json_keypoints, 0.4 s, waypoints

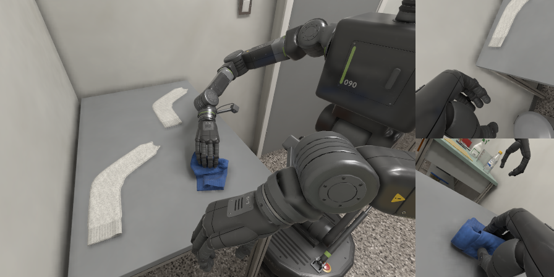R 467 -198 210, 22 36 -91, 47 78 42, 10, tips 16 44 118, 21 68 124, 4 69 124, -13 70 122, -28 71 109. L 644 91 339, 12 12 -98, -71 70 0, 31, tips 15 -24 124, 21 -70 125, 4 -70 125, -12 -70 122, -27 -72 109. Base. Camera 760 209 707, -44 -65 -62, -83 56 0
{"right": {"points": [440.2, -240.6, 318.8, 459.8, -209.5, 203.6, 474.0, -186.2, 216.2], "thumb": [16.1, 43.8, 118.3], "index": [20.6, 68.4, 124.4], "middle": [4.4, 69.2, 123.9], "ring": [-12.7, 70.5, 122.2], "little": [-27.9, 70.6, 109.5]}, "left": {"points": [629.7, 76.1, 456.9, 626.1, 109.1, 338.7, 662.6, 73.0, 338.7], "thumb": [15.1, -23.7, 124.0], "index": [20.6, -69.7, 125.4], "middle": [4.2, -70.3, 124.9], "ring": [-12.3, -70.3, 121.9], "little": [-27.2, -71.9, 109.3]}, "base": [0.0, 0.0, 0.000]}

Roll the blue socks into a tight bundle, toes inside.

{"right": {"points": [436.1, -247.5, 309.1, 465.1, -200.3, 202.2, 474.0, -185.9, 212.8], "thumb": [18.7, 61.7, 110.4], "index": [20.3, 46.6, 118.6], "middle": [4.4, 57.3, 121.6], "ring": [-12.8, 62.3, 121.4], "little": [-27.9, 64.0, 109.5]}, "left": {"points": [629.0, 76.1, 457.1, 626.1, 109.3, 339.0, 662.4, 72.9, 339.0], "thumb": [15.2, -23.6, 124.0], "middle": [4.2, -70.4, 124.9], "ring": [-12.3, -70.4, 121.9], "little": [-27.2, -72.1, 109.4]}, "base": [0.1, -0.4, 0.000]}
